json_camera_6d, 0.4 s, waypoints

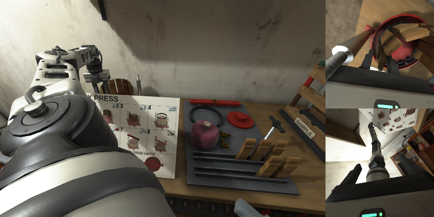R 75 176 180, -73 -50 47, -41 87 29, 110. L -326 -87 738, 0 79 61, 99 -6 8, 36. Base. Head 57 38. Camera 522, 0 -79 -61
{"right": {"position": [0.075, 0.176, 0.180], "rotation": [0.550, -0.023, 0.835, -0.407, 0.866, 0.292], "gripper": 0.110}, "left": {"position": [-0.326, -0.087, 0.738], "rotation": [-0.101, -0.610, 0.786, 0.995, -0.063, 0.079], "gripper": 0.036}, "base": [0.000, 0.000, 0.000], "head": [0.999, 0.661]}

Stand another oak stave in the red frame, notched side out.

{"right": {"position": [0.075, 0.176, 0.179], "rotation": [0.550, -0.024, 0.835, -0.407, 0.865, 0.293], "gripper": 0.110}, "left": {"position": [-0.326, -0.106, 0.723], "rotation": [-0.103, -0.610, 0.785, 0.995, -0.065, 0.080], "gripper": 0.036}, "base": [0.000, 0.000, 0.000], "head": [0.998, 0.661]}
